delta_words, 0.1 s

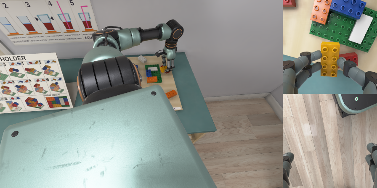R 290 845 -323, -1 100 0, 2 0 100, 126, tips 0 -75 146, 12 74 147, -12 74 147. L 147 570 590, 0 100 0, -33 0 94, 25, tips 0 21 145, 12 -21 146, -12 -21 147. Base. Head 71 55. Camera 1451, -1 82 57, 100 1 0

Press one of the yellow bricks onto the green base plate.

R left 4 up 2 near 1 tipaway 0i500500500m500500500 L left 7 up 2 near 1 tipaway 0 close 15t500469483i500525490m500526489 B457510498
